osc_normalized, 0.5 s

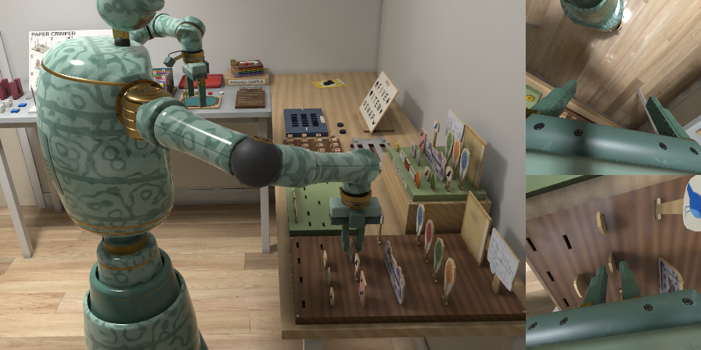R 463 -470 40, 0 0 -100, 91 -42 0, 21. L 320 222 221, 0 0 -100, 0 100 0, 110. Base. Camera -122 -1271 748, 36 81 -47, 91 -42 -2

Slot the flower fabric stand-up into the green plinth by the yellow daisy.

[0.002, -0.001, -0.004, 0.000, 0.000, 0.000, 0.92, 0.000, 0.000, 0.000, 0.000, 0.000, 0.000, -1.00, 0.000, 0.000, 0.000]
